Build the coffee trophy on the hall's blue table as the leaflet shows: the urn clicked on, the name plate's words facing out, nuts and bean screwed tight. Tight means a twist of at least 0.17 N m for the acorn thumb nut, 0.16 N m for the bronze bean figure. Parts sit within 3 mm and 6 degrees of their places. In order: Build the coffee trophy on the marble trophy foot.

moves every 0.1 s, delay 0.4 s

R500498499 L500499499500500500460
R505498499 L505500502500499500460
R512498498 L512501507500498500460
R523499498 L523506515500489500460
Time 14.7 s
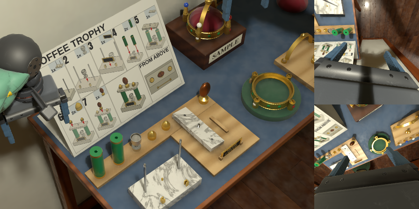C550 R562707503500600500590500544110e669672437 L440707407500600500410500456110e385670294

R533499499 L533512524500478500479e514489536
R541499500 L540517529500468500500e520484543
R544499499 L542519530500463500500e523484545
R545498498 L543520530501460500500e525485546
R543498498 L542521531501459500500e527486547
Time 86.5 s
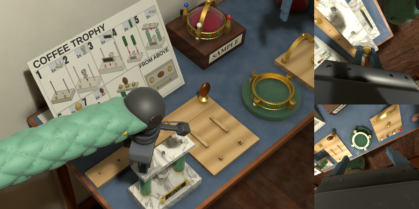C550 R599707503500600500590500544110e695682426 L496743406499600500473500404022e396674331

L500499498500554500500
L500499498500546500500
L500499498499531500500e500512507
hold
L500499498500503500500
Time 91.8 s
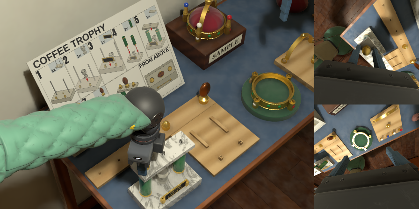C550 R599707503500600500590500544110e695682426 L496743406500600500522500598026e417637321

L500498499501505500500
L500498499500518500500
L500498499500533500500
L500498499500546500500e484526511
L500499499500553499500
L500499499500555499500e483529512
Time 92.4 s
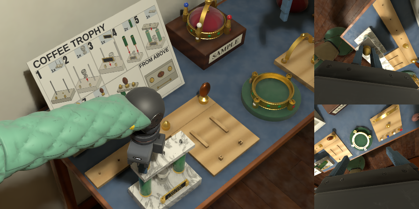C550 R599707503500600500590500544110e695682426 L496743406500600500532500595022e415639322

L500499499500556499500
L500499499500557500500
L500499499500557500500e488528511
L500499499500557499500
L500499499500556500500e490525510
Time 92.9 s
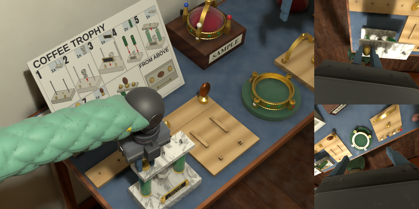C550 R599707503500600500590500544110e695681426 L496743406500600500594500534022e407651325

L500499499500556500500
L500499499500556500500e492523510
L500499499499556500500
L500499499499555500500e494522510
L500499499500555500500
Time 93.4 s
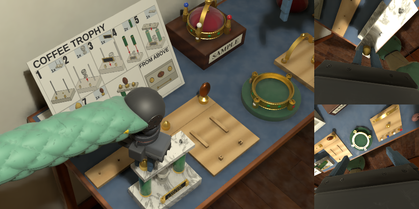C550 R599707503500600500590500544110e695682426 L496743406500600500579500439022e400663328

L500499499500556499500e494522508
L500499499499557499500
L500499499499556500500e495521509
L500499499500556500500
L500499499500556500500e497520508
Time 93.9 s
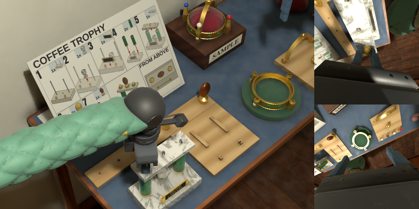C550 R599707503500600500590500544110e695682426 L496743406499600500502500400022e397671330

L500499499499557500500
L500499499499554500500e498517508
L500499499500548500500
L500499499500539500500
L500499499500530500500e500511506
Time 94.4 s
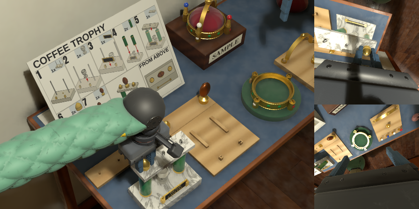C550 R599707503500600500590500544110e695682426 L496743406500600500412500453022e394682332

L500499499500524500500
L500499499500518500500
L500499499500514500500
L500499499500511500500
L500499499500508500500
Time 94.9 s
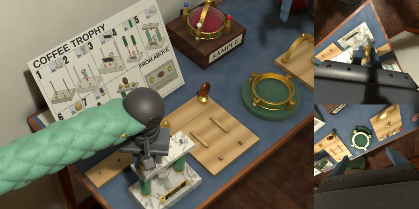C550 R599707503500600500590500544110e695682426 L496743406500600500401500517022e393688334

hold
hold
L500499499500504500500
L500499499500506500500
L500499499500505500500
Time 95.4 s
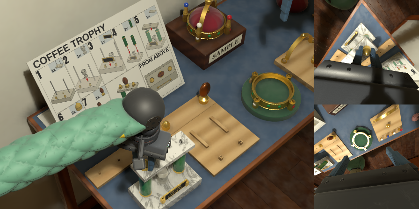C550 R599707503500600500590500544110e695682426 L496743406500600500406500533022e393690334

hold
hold
L500499499500501500518
hold
hold
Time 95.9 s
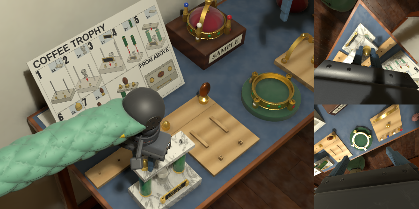C550 R599707503500600500590500544110e695682426 L496743406500600500408500539022e393690334

hold
hold
hold
L500490498e502496502
L500481500500499500500e503492502
L502477505500495500500e506489505
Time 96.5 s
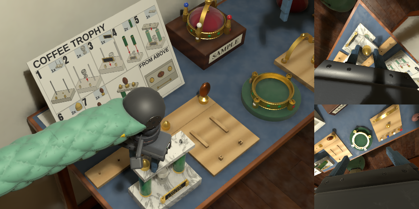C550 R599707503500600500590500544110e695682426 L496743407500600500408500539040e393690335

L504481513500488500500e510491512
L506490525500474500500e515489519
L508501535501460500500e519490525
L509510539501452500500e521492528
L510513538501451500500e522497530
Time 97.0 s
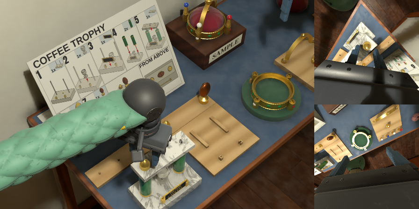C550 R599707502500600500590500544110e695682426 L497736409500600500405500532040e395685336

L509515538501449500500e523497530
L509517537501449500500e523498529
L509518537501449500500e524499529
L509520536501450500500e524501529
L509521535501450500500e525501528
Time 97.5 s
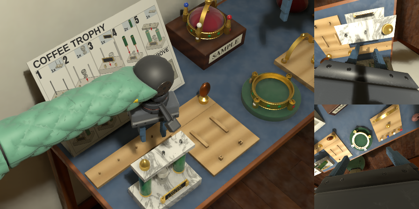C550 R599707503500600500590500544110e695682426 L502740429499600500411499454040e405680348

L509523535501449500500e526503529
L509524533501449500500e526506528
L508525531501452500500e525508527
L507528527501459500500e522511525
L506528522501469500500e519514523
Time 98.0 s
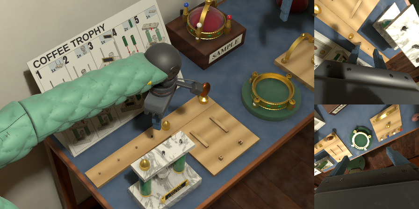C550 R599707503500600500590500544110e695682426 L507751448499600499482499402040e417678361

L503523513501484500500e512514516
L501516506501494500500
L500507501
L500502499
hold
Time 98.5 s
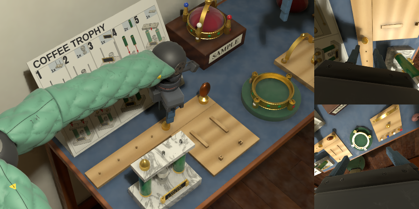C550 R599707503500600500590500544110e695681426 L510764461500600499542499409040e425680369

hold
hold
L499506499
L499514499
L500521499
L500521499
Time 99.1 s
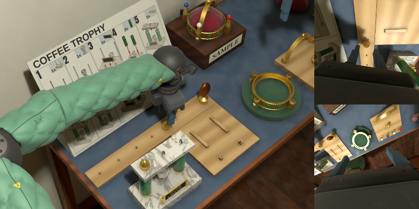C550 R599707503500600500590500544110e695681426 L510768462500600500544500410040e427682371

L500518498
L499511498
L499504498
hold
L500499499
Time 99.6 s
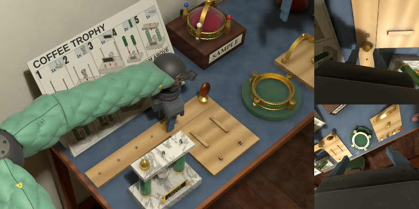C550 R599707503500600500590500544110e695681426 L510777462500600499544500410040e426688373

L500499499500500500460
hold
hold
hold
hold
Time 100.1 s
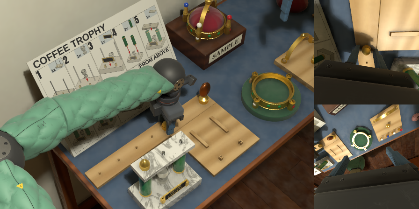C550 R599707503500600500590500544110e695681426 L510779462500600500544500410040e426688373

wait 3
L500489499
L500479499501498499500
L500467498501488499500e504486498
L500460496500475500500e507477496
L501458494500463500500e510472496
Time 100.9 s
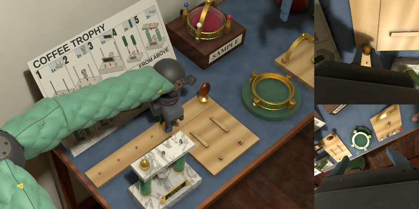C550 R599707503500600500590500544110e695681426 L510778462499600500544500410023e426688373

L501460492500454500500
L502462489500450500500
L503464486500449500500
L503467482500450500500e510468489
L504468478500449500500e511465486
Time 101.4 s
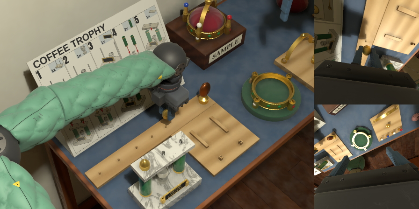C550 R599707503500600500590500544110e695682425 L511762461500600500575500434023e427678370

L505471474500449500500e511465485
L506474471500449500500e511466483
L506479468500449500500e512466482
L506483466500449500500e514467481
L507485466500450500500e516467481
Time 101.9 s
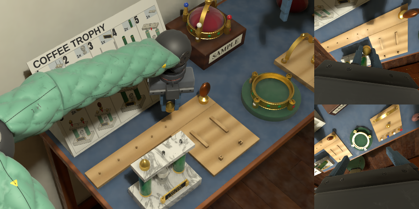C550 R599707503500600500590500544110e695682426 L513744451500600500596500527023e431655359

L507488465500452500500e518467480
L507492464499459500500e517471482
L506497466499467500500
L504503475500481500500
L502507486500493500500
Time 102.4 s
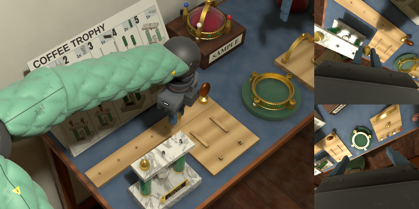C550 R599707503500600500590500544110e695681426 L516736434499600501539500592023e438635345

L500506495
hold
hold
hold
L500498498
